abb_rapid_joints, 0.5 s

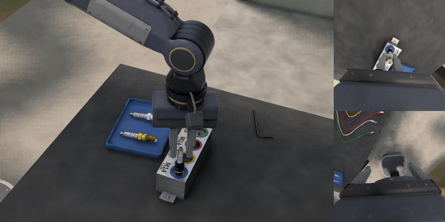R joints -34 39 13 68 -22 89 49, 441 56 279, 0 0 -100, 0 -100 0, 110. L joints 19 38 -43 66 13 68 110, 425 594 108, 0 0 -100, -25 -97 0, 18. Torso joints 458. Camera 1050 360 751, -73 24 -64, 28 96 3
T_ROB_R: MoveAbsJ [-34.3,38.7,13.1,68.0,-22.0,89.2,48.9], vmax, fine, tool0;
T_ROB_R: g_MoveTo 110.0;
T_ROB_L: MoveAbsJ [19.0,37.5,-42.7,66.0,13.5,68.3,110.4], vmax, fine, tool0;
T_ROB_L: g_MoveTo 18.4;
Set_torso [457.6];

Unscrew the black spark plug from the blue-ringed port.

T_ROB_R: MoveAbsJ [-34.3,38.7,13.1,67.9,-22.0,89.3,48.9], vmax, fine, tool0;
T_ROB_L: MoveAbsJ [25.7,34.6,-29.3,66.0,3.6,67.5,52.0], vmax, fine, tool0;
